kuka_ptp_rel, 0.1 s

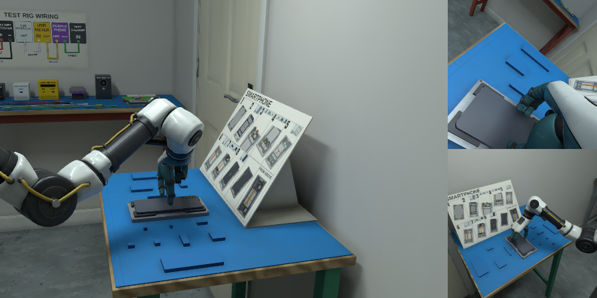R joints 41 7 82 38 -98 -50, 583 -188 44, 0 0 -100, 50 86 0, 45, tips 15 17 124, 24 77 126, 6 77 125, -10 40 66, -22 39 60. Torso joints 321. Base. Camera -106 -987 480, 71 64 -28, 68 -74 4

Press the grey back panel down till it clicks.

PTP_REL {A1 0.07, A2 0.04, A3 0.09, A4 0.05, A5 -0.14, A6 0.09}
GRIP(47.8)
SET_thumb({thumb_x -0.1, thumb_y -2.8, thumb_z 0.0})
SET_index({index_x 0.0, index_y 2.6, index_z -0.5})
SET_middle({middle_x -0.1, middle_y 2.0, middle_z -0.5})
